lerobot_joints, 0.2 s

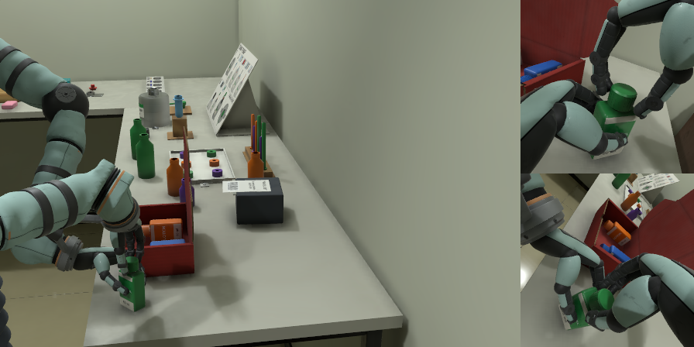R joints 49 37 -56 89 94 -64 -16, 460 -61 869, 0 -1 -100, 18 98 -1, 32, tips 13 17 104, 18 61 105, 4 62 105. L joints 70 5 -117 79 33 -101 -126, 463 -63 822, 64 -59 -50, -68 -74 1, 23, tips 14 -22 105, 17 -57 105, 4 -58 105. Torso joints 315. Base. Camera 665 -1025 1383, 3 94 -34, 100 -3 0
{"right_j1.pos": 48.6, "right_j2.pos": 37.4, "right_j3.pos": -56.0, "right_j4.pos": 88.9, "right_j5.pos": 93.8, "right_j6.pos": -64.2, "right_j7.pos": -15.5, "right_grip.pos": 39, "right_thumb_x.pos": 12.6, "right_thumb_y.pos": 17.2, "right_thumb_z.pos": 104.5, "right_index_x.pos": 17.6, "right_index_y.pos": 61.5, "right_index_z.pos": 105.4, "right_middle_x.pos": 4.0, "right_middle_y.pos": 61.8, "right_middle_z.pos": 105.0, "left_j1.pos": 69.8, "left_j2.pos": 4.8, "left_j3.pos": -116.5, "left_j4.pos": 78.8, "left_j5.pos": 32.6, "left_j6.pos": -101.0, "left_j7.pos": -126.0, "left_grip.pos": 28, "left_thumb_x.pos": 13.7, "left_thumb_y.pos": -22.2, "left_thumb_z.pos": 104.7, "left_index_x.pos": 16.9, "left_index_y.pos": -57.3, "left_index_z.pos": 105.4, "left_middle_x.pos": 3.6, "left_middle_y.pos": -57.5, "left_middle_z.pos": 105.0, "t1.pos": 315.1, "forward.pos": 0.0, "left.pos": 0.0, "turn_left.pos": 0.0}

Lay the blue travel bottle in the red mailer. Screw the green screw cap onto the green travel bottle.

{"right_j1.pos": 53.8, "right_j2.pos": 32.9, "right_j3.pos": -56.5, "right_j4.pos": 76.5, "right_j5.pos": 114.8, "right_j6.pos": -78.8, "right_j7.pos": -43.3, "right_grip.pos": 40, "right_thumb_x.pos": 12.9, "right_thumb_y.pos": 17.1, "right_thumb_z.pos": 104.5, "right_index_x.pos": 17.6, "right_index_y.pos": 61.5, "right_index_z.pos": 105.3, "right_middle_x.pos": 4.0, "right_middle_y.pos": 61.0, "right_middle_z.pos": 104.9, "left_j1.pos": 69.8, "left_j2.pos": 4.8, "left_j3.pos": -116.5, "left_j4.pos": 78.8, "left_j5.pos": 32.6, "left_j6.pos": -100.9, "left_j7.pos": -125.9, "left_grip.pos": 10, "left_thumb_x.pos": 15.5, "left_thumb_y.pos": -42.7, "left_thumb_z.pos": 98.5, "left_index_x.pos": 16.6, "left_index_y.pos": -44.0, "left_index_z.pos": 101.2, "left_middle_x.pos": 3.8, "left_middle_y.pos": -50.7, "left_middle_z.pos": 102.9, "t1.pos": 315.1, "forward.pos": -0.1, "left.pos": -0.1, "turn_left.pos": 0.0}
